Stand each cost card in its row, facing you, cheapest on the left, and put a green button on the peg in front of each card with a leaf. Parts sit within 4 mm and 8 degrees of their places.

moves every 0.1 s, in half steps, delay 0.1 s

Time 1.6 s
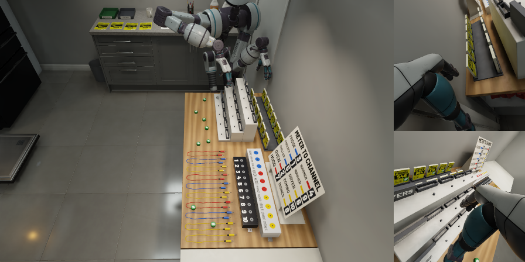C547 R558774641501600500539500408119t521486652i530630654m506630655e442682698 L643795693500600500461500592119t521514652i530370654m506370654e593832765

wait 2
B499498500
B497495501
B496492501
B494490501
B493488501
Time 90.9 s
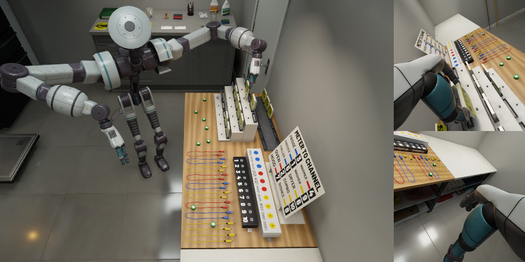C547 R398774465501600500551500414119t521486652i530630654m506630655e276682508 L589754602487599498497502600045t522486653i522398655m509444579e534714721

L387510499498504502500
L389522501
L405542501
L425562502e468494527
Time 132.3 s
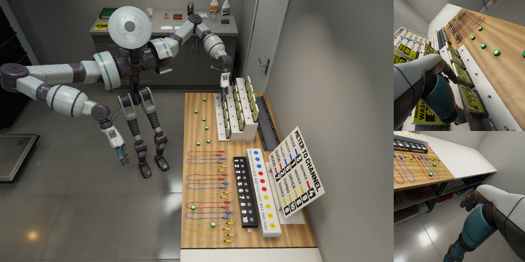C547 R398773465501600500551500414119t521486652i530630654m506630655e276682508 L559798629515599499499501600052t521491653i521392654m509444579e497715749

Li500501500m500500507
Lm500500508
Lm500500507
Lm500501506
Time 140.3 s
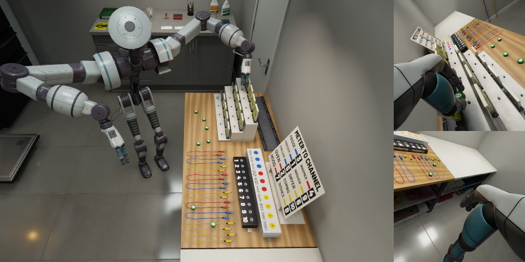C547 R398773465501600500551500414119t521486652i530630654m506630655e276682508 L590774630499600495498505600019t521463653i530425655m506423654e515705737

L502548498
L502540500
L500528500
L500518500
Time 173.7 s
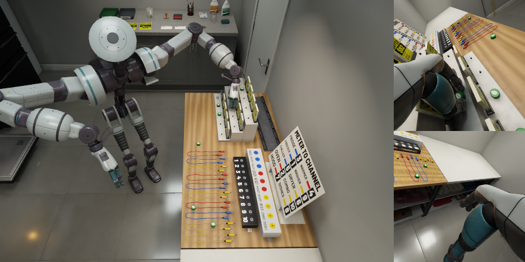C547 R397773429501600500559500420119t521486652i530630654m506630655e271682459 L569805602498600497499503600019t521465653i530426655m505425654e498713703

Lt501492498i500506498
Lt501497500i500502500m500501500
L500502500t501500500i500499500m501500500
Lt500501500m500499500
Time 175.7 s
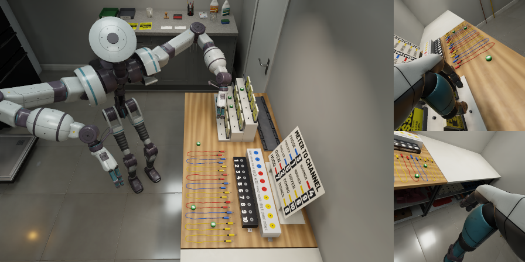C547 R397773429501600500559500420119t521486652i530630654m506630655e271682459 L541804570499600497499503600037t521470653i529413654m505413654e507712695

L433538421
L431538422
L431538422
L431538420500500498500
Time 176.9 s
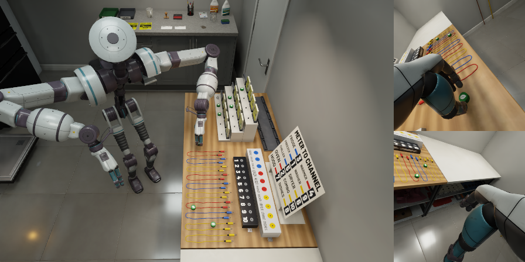C547 R397774429501600500559500420119t521486652i530630654m506630655e271682459 L507826531500600496499504600037t521470653i529413654m505413654e530737666

hold
hold
L500516498t500498500i500502500m500503500
L500530498t500496500i500503500m500504500
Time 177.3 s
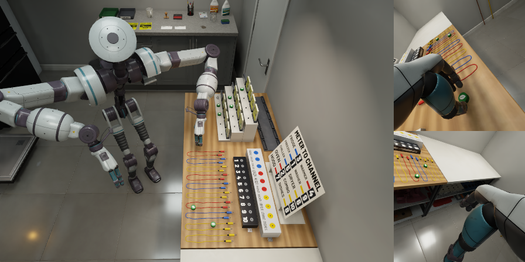C547 R397773429501600500559499420119t521486652i530630654m506630655e271682459 L507827531501600496499504600036t521470653i529413654m505414654e530737666

L500532500i500503500m500504500
L502522502t500497500i500503500m500504500
Lt500497500i500503500m500504500
L500506500i500503500m500504500
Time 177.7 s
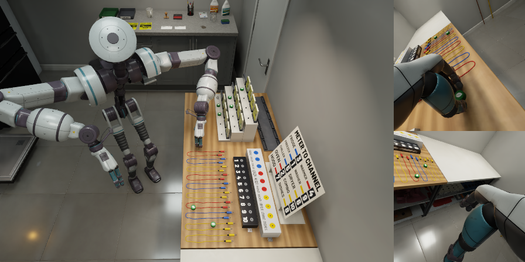C547 R397773429501600500559500420119t521486652i530630654m506630655e271682459 L507831531500600496499504600029t521467653i529417654m505418654e530739665

Lt500497500i500503500m500504500
Li500503500m500504500
Lt501496500i500503500m500504500
Li501503500m500505500
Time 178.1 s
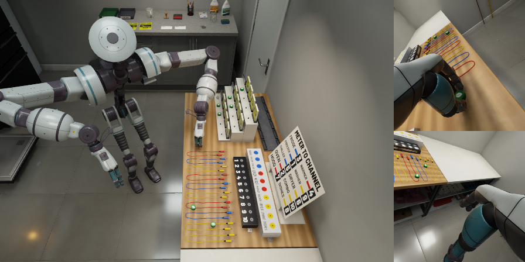C547 R397774429501600500559500420119t521486652i530630654m506630655e271682459 L507831531500600497499503600023t521466653i529421654m505424654e530739664

Lt501500500i501504500m500505500
L502502500m500499500
L505488503t501498500i500499500m501501500
L510470511t501491498i499502499m501502499
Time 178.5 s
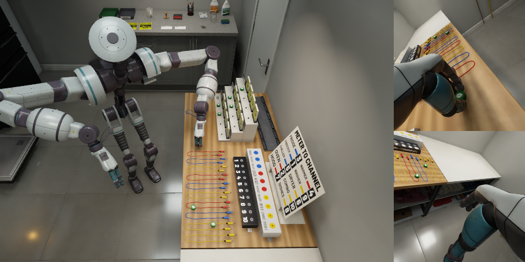C547 R396774429501600500559500420119t521486652i530630654m506630655e271682459 L507831531500600496499504600022t521466653i530423654m505425655e530738665

L529462532t501485497i499506498m501505498
L549466555t501485496i499508497
L564472575i500509497m500506497
L571476580t500486496
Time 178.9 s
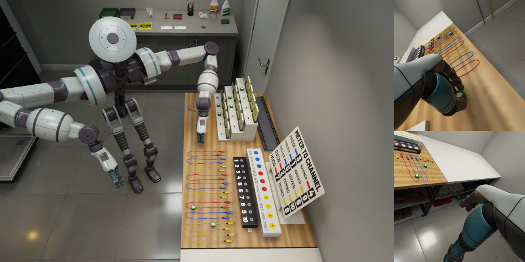C547 R397773429501600500559500420119t521486652i530630654m506630655e271682459 L515823540501600496499504600019t522463653i530423654m506425654e525729675

L573478582t500485496i500509498e455446562
L573478582e453452560
L573476582e453460552
L573478582
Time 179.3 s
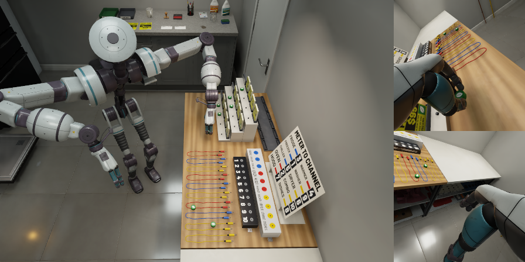C547 R397773429501600500559499420119t521486652i530630654m506630655e271682459 L530819557501600496499504600018t521463653i530423654m506426654e515719687

L573478582
L573478580
L566480571
L552484559
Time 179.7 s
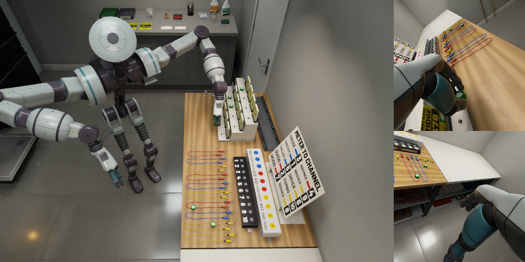C547 R397773429501600500559499420119t521486652i530630654m506630655e271682459 L543815571501600495499505600018t521463653i530423654m506426654e508713695

L530490534
L512496512
hold
hold
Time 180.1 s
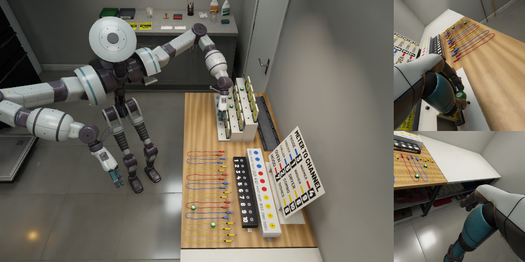C547 R397773429501600500559499420119t521486652i530630654m506630655e271682459 L549813577501600496499504600018t521463653i530423654m506426654e506712696

hold
L502522500501502504500
L506540501499502506500
L506552499
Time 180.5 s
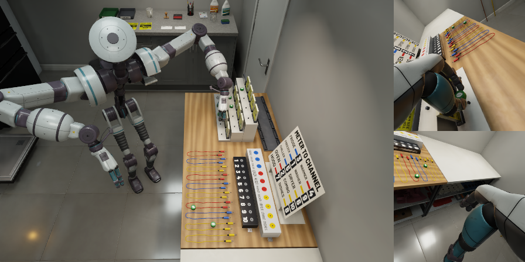C547 R396773429501600500559499420119t521486652i530630654m506630655e271682459 L549817576498600496500504600018t521463653i530423654m506426654e508714695

L504544499500500502500
L498534500
L498522500
L500514502
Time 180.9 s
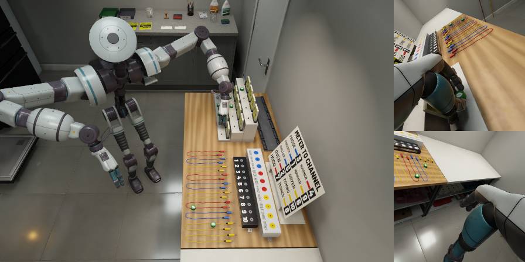C547 R397773429501600500559500420119t521486652i530630654m506630655e271682459 L549824576497600496500504600018t521463653i530423654m506426654e510716693

L500512500
hold
L500504500
hold
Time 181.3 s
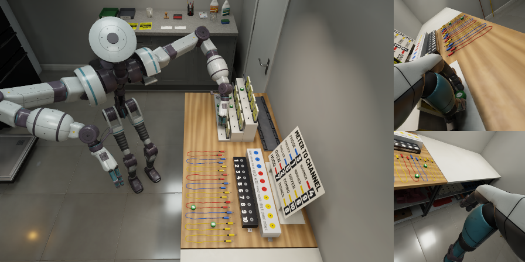C547 R397773429501600500559500420119t521486652i530630654m506630655e271682459 L549826576497600496500504600018t521463653i530423654m506426654e511716692

hold
L500500500
hold
Lt500492498i500505498m500503499
L500502500t500501500i500501500m500501500
Li500499500m500499500
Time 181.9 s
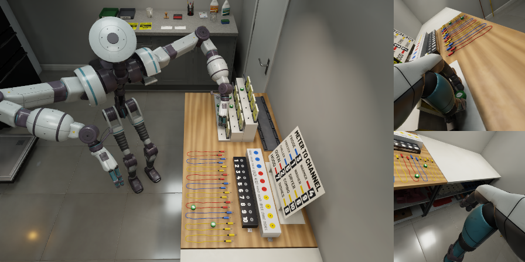C547 R397773429501600500559500420119t521486652i530630654m506630655e271682459 L549826576497600496500504600019t521463653i530423654m505426654e511716692

Li500499500
Lt500501500i500499500m500499500
L500498500i500499500m500499500
L500486500t500505500i500495500m500494500
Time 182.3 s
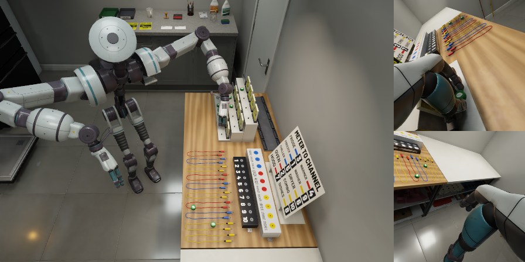C547 R397774429501600500559500420119t521486652i530630654m506630655e271682459 L549826577498600496500504600022t521465653i530421654m505424655e511716692

L500470500t500509500i500490500m500487499
L500448500t500511500i500489500m500485500
L500430500t500511500i500489500m500487500e477490522
L500424500t500511500i500489500m500489500
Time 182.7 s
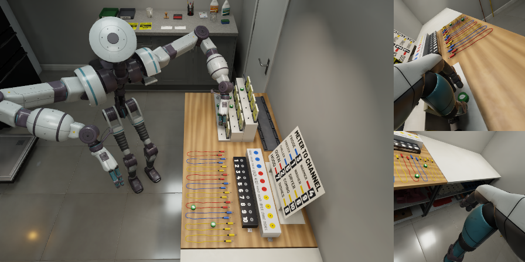C547 R397774429501600500559500420119t521486652i530630654m506630655e271682459 L549817577498600496500504600046t521476653i530410655m505409654e508714695

L500428500t500511500i500489500m500489500
L500448500t500512500i500489500m500489500
L500474498i500491500m500491500
Lt500504500
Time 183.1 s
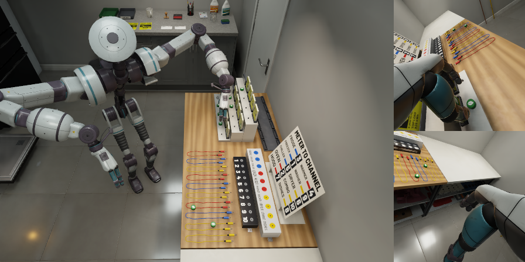C547 R396773429501600500559500420119t521486652i530630654m506630655e271682459 L549806576498600496500504600072t521489653i530396655m505396654e505712698

hold
hold
hold
Lt500503501i498496501m501506499
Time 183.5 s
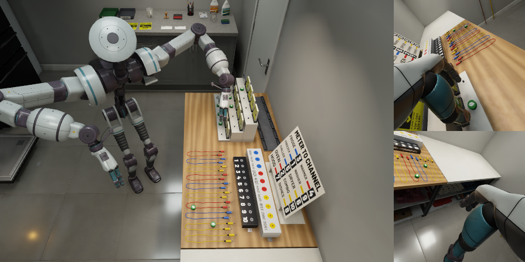C547 R397773429501600500559500420119t521486652i530630654m506630655e271682459 L549806577497600496500504600076t521490653i530394655m505394654e505712698

Lt500510501i496489501m501526488
Lt500518500i493482499m502543466
Lt501520498i493483498m502542448
Li495488497m504526457
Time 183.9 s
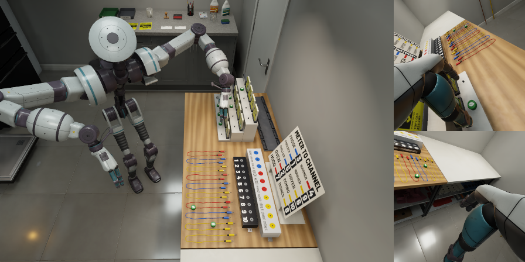C547 R397773429501600500559500420119t521486652i530630654m506630655e271682459 L549806576497600496500504600082t521510653i523374654m508441612e505712698

Lm502507475
Lm500503491
Lm500501494
hold
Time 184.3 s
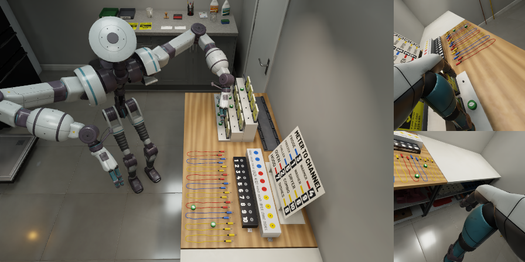C547 R397773429501600500559500420119t521486652i530630654m506630655e271682459 L549806576497600496500504600085t522513652i522371653m509445595e505712698

hold
Lm500500499
L499500494t500494501i500509502
L491504465500494500500t500491501i500512502
L481508432500490500500t500488501i500514502
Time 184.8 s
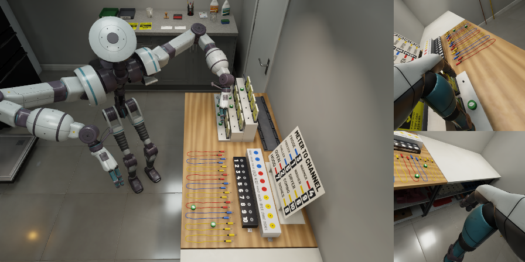C547 R397773429501600500559499420119t521486652i530630654m506630655e271682459 L549806574498600496498504600076t522508653i522378654m509445593e506712697

L471512403500486500500t500489500i500512500
L469514390500484500500t500489500i500511500
L466514384500482498500t500489500i500511500
L466514386500482498500t500489500i500511500
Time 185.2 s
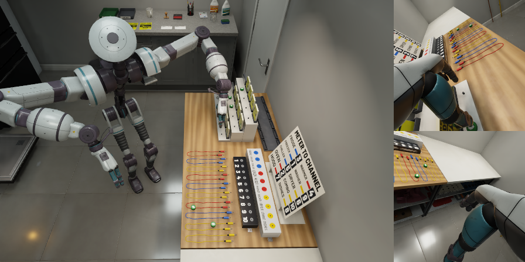C547 R397774429500600500559500420119t521486652i530630654m506630655e271682459 L543809554497600496488503599055t522495653i522393655m509445593e517718686

L466512386500482498500t500488500i500511500
L466514386500482498500t499489500i500511500
L466512384499482496500t499489500i500511500
L466514384499482496500t500490500i501510500
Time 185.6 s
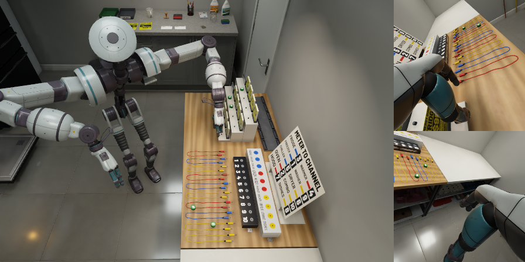C547 R397773429500600500559500420119t521486652i530630654m506630655e271682459 L536812531498600496476503597035t521481653i522407655m509446593e528731670

L468514384498482498500t500491500i500505500
L468514386500482498500t500502500i500501500e544564390
L466514386500482498500t500498499i500505499m500500498
L466512384499484496500t500501500i500501500m500500499
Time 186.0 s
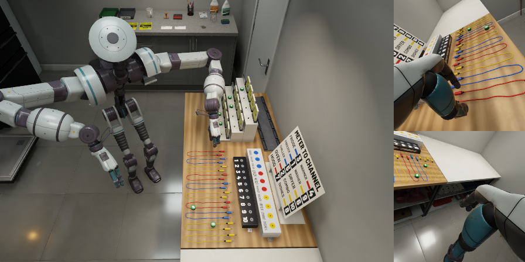C547 R397774429500600500559500420119t521486652i530630654m506630655e271682459 L529814508499600496464503593028t521477653i522412654m509446593e536744649

L466514384500484498500t500495500i500501500m499500500
L466516386500482498500m500500501
L466516386500482498500t500498500i500501500e508554369
L466514386499482496500t501493499i501508499m500500498e501548366
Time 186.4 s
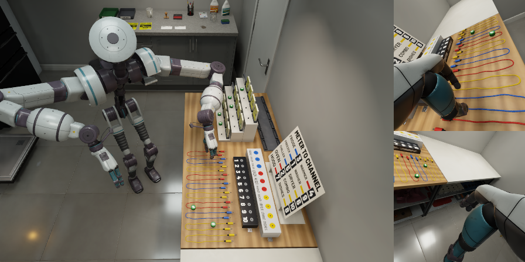C547 R397774429500600500559500420119t521486652i530630654m506630655e271682459 L522817486500600496453504588023t521473653i522413654m509446593e539757624

L468512384501482496500t500498500i500500501m500500501e495544365
L466516386502482498500t500494499i500504499m500500499e487546364
L466514384500484498500t499502501i499496501m500500501e479540368
L466516386500484498500i500498500e471536369
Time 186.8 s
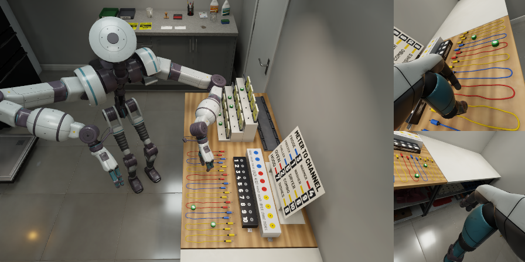C547 R397774429500600500559500420119t521486652i530630654m506630655e271682459 L516819465501600496444504583017t521468653i523416654m509446592e537765597

L466514386499482496500t500503501m500500501e464530370
L466514386500482498500e458526371
L466514384500482498500e452520372
L466516384502484498500e446516373
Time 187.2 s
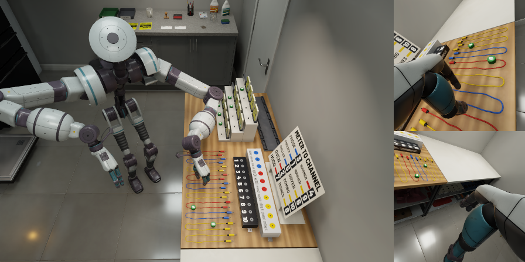C547 R397774429500600500559500420119t521486652i530630654m506630655e271682459 L508822440501600497433504574021t521471654i523414655m509446593e529771571

L466516386501484496500e440512376
L466516388499484496500e435508383
L470514399499484496500e437504394
L475510415500486498500e442500414
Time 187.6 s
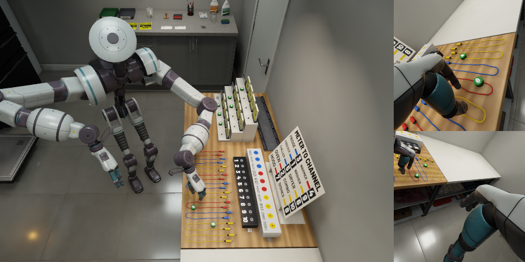C547 R397774429500600500559500420119t521486652i530630654m506630655e271682459 L502825420503600497426504567021t521471654i523414655m509446593e516772548

L484508452500492498500
L495500481
hold
hold
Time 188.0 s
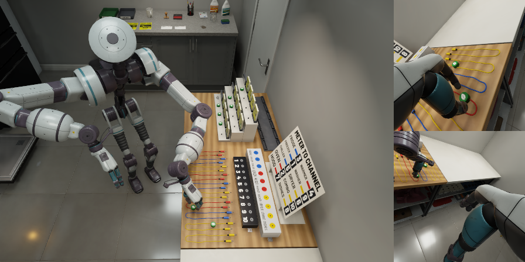C547 R397774429501600500559500420119t521486652i530630654m506630655e271682459 L499826411504600498423504564021t521471654i523414655m509446593e511772541

hold
L504516499t500495500i500504500
L504530501t500493500i500505500
L505534503i500505500
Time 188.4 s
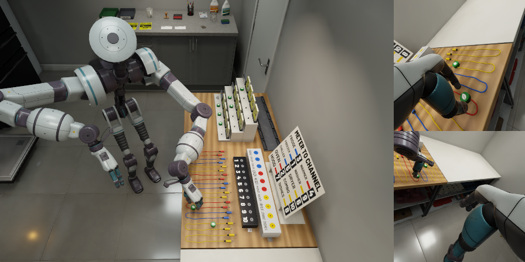C547 R396774429501600500559500420119t521486652i530630654m506630655e271682459 L500829411504600498423504564016t521468654i523416655m509446593e511774542

L502522502t500494500i501505500
Lt500495500i501505500
L500510500t500494500i501505500
Lt500496499i500504499
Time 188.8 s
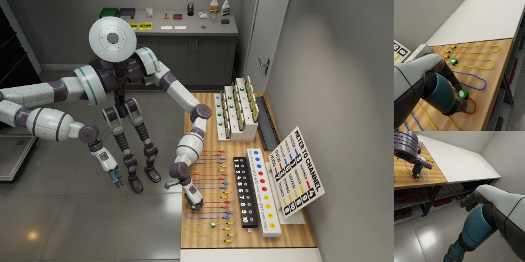C547 R396773429501600500559499420119t521486652i530630654m506630655e271682459 L500830412504600497423504564011t521464654i523420655m509446593e510775542

Lt501490497i501510497m500500497
Lt502484495i502515495m500501496
Lt502482494i502515495
Lt502481495i502515496m500500496
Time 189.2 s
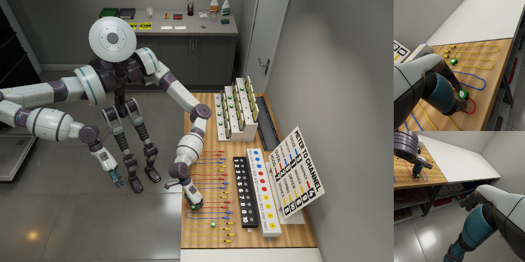C547 R396773429501600500559499420119t521486652i530630654m506630655e271682459 L500831412503600497423504564009t521463653i523422654m509446590e510775542

L502506502t502482495m500500496
L505490503m500500496
L508472513500502498500m500500496
L516466540500508500500t502486496i502513496m500500496e539482542
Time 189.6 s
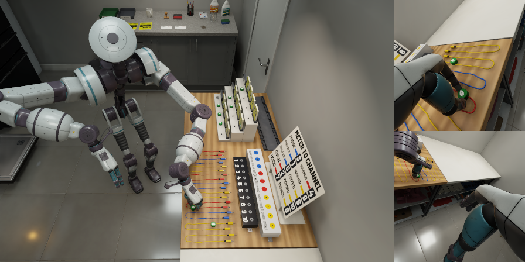C547 R397774429501600500559500420119t521486652i530630654m506630655e271682459 L500829412504600497423505564000t522450650i525433652m509446585e511774543

L526474575500514500500t500498500i500502500m500500496e556486576
L536486600500516500500t499510503i499491503m500500509e567492603
L532490588500516502500t499506503i499495503e555494595
L518498552t499503502i499497502
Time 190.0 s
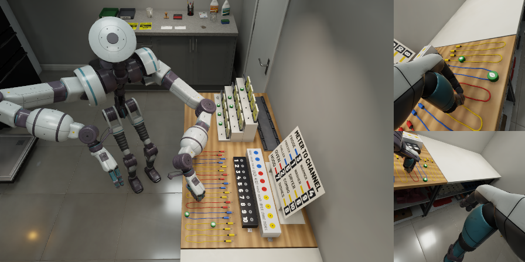C547 R397773429501600500559499420119t521486652i530630654m506630655e271682459 L506825429504600496430505571000t522456652i524428654m509447590e523772560

Lt500498501i500502501
Lt500496500i500504500
Lt500496500i501505500
Lt500496500i501505500
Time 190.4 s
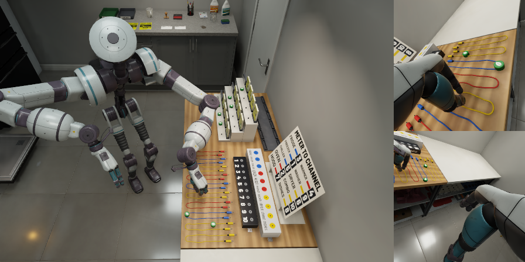C547 R396774429501600500559500420119t521486652i530630654m506630655e271682459 L507825430503600497431504572000t521454653i524430655m509446592e524772562

Lt500497500i501505500
L497500496500496500500t500504500i499496500
L489500479500488500500t500508500i499492499
L478500463500478500500t500511500i498485500
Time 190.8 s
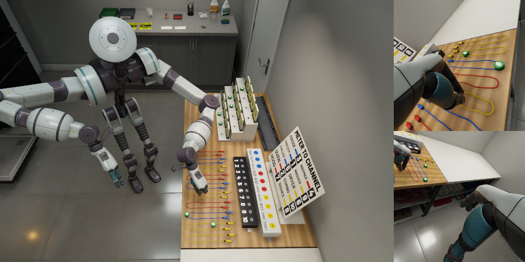C547 R397773429501600500559499420119t521486652i530630654m506630655e271682459 L506824429503600497429504570000t521454653i524431655m509446592e523772560

L472500450500470500500t500512500i498487500
L469500444500464498500t500512500i499488500
L467498442500462498500t500509500i499492499e439500410
L467498442500464498500e436496411
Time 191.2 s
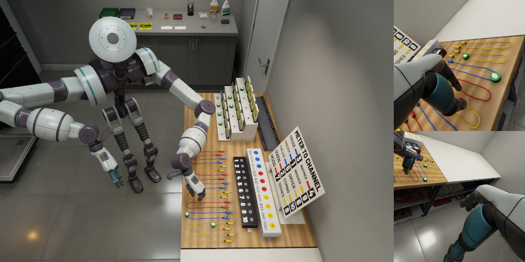C547 R397774429500600500559500420119t521486652i530630654m506630655e271682459 L500824419503600497415504552017t521468653i523416655m509446592e513774545

L469498442500464498500e432494411
L467502442502464498500e426496412
L467500442500464498500e420490413
L469500446500466498500e421488423
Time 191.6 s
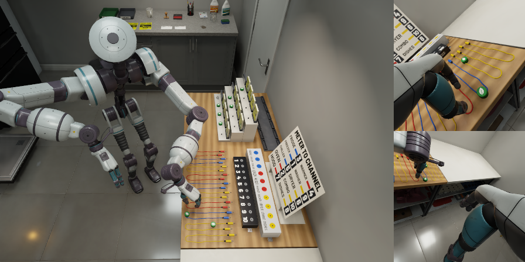C547 R397774429500600500559500420119t521486652i530630654m506630655e271682459 L494824407503600499405504530021t521470653i522413654m509446592e498773528

L478504461500474498500
L487512480500484498500
L497508492
hold
